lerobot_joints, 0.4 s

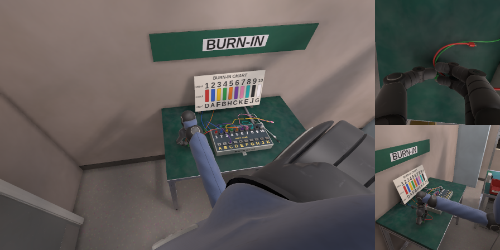R joints 1 1 16 105 -1 -103 95, 617 -402 28, 4 -3 -100, -35 -94 1, 0, tips 0 -13 160, 15 4 160, -15 10 160. Torso joints 941. Base. Head -35 50. Camera 117 -49 952, 52 -37 -77, -57 -82 0
{"j1.pos": 0.8, "j2.pos": 1.3, "j3.pos": 15.7, "j4.pos": 105.1, "j5.pos": -0.5, "j6.pos": -103.4, "j7.pos": 95.4, "grip.pos": 0, "thumb_x.pos": 0.0, "thumb_y.pos": -13.5, "thumb_z.pos": 160.0, "index_x.pos": 15.2, "index_y.pos": 3.6, "index_z.pos": 159.8, "middle_x.pos": -15.2, "middle_y.pos": 9.6, "middle_z.pos": 159.5, "t1.pos": 941.3, "forward.pos": 0.0, "left.pos": 0.0, "turn_left.pos": 0.0, "pan.pos": -34.9, "tilt.pos": 50.1}

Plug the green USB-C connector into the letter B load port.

{"j1.pos": 5.2, "j2.pos": 5.8, "j3.pos": 9.6, "j4.pos": 99.0, "j5.pos": 10.2, "j6.pos": -103.5, "j7.pos": 115.9, "grip.pos": 0, "thumb_x.pos": 0.0, "thumb_y.pos": -6.9, "thumb_z.pos": 156.0, "index_x.pos": 15.2, "index_y.pos": 0.6, "index_z.pos": 157.8, "middle_x.pos": -15.2, "middle_y.pos": 5.1, "middle_z.pos": 158.0, "t1.pos": 941.3, "forward.pos": 0.0, "left.pos": -0.1, "turn_left.pos": 0.0, "pan.pos": -34.8, "tilt.pos": 50.0}
